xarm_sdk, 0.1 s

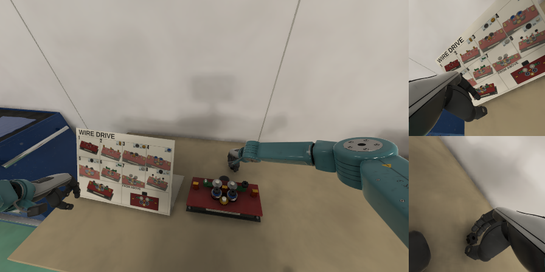R 606 -210 24, -1 0 -100, 100 9 -1, 34, tips 15 22 124, 24 71 125, 6 71 125. L 411 371 164, 0 0 -100, -100 1 0, 9, tips 15 -29 125, 15 -64 125, 6 -44 74. Base. Camera 132 -9 598, 79 -9 -61, -11 -99 0
right.set_servo_cartesian([606.3, -209.5, 23.5, -179.6, -0.1, 95.3])
right.set_gripper_position(299)
right.move_thumb(14.7, 22.4, 124.2)
right.move_index(23.9, 71.2, 125.4)
right.move_middle(6.0, 71.2, 125.4)
left.set_servo_cartesian([410.8, 370.9, 163.7, -179.9, 0.2, -90.3])
left.set_gripper_position(84)
left.move_thumb(14.7, -29.5, 124.6)
left.move_index(15.0, -64.3, 125.3)
left.move_middle(6.4, -43.5, 74.0)
base.move(0.0, 0.0, 0.0)

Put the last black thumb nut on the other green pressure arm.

right.set_servo_cartesian([606.6, -208.6, 19.3, -179.8, -0.1, 95.3])
right.set_gripper_position(300)
right.move_thumb(14.9, 22.2, 124.2)
right.move_index(23.4, 71.0, 124.9)
right.move_middle(6.0, 71.2, 125.3)
left.set_gripper_position(85)
left.move_thumb(14.8, -29.6, 124.6)
left.move_index(14.9, -64.5, 125.1)
left.move_middle(6.3, -43.6, 74.2)
base.move(0.0, 0.1, 0.0)
